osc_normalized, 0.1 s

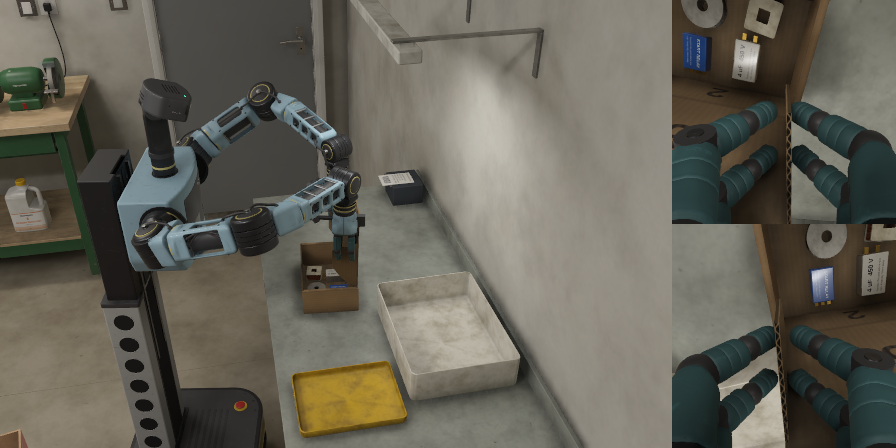R 526 -87 188, 0 0 -100, 9 100 0, 6, tips 18 -11 130, 19 12 131, -19 11 131, -19 -13 131. L 507 111 186, 0 0 -100, -27 96 0, 7, tips 19 11 131, 19 -12 131, -19 -12 131, -19 13 131. Base. Camera 522 -1576 1222, -1 85 -53, 100 0 -2

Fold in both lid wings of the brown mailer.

[0.000, 0.000, 0.000, 0.001, -0.001, -0.005, 0.93, 0.000, 0.000, 0.000, 0.000, 0.000, 0.000, 0.000, 0.000, 0.000, 0.000, 0.000, 0.000, 0.001, 0.000, 0.003, -0.004, -0.003, 0.007, 0.91, 0.000, 0.000, 0.000, 0.000, 0.000, 0.000, 0.000, 0.000, 0.000, 0.000, 0.000, 0.000, 0.000, 0.000, 0.000]
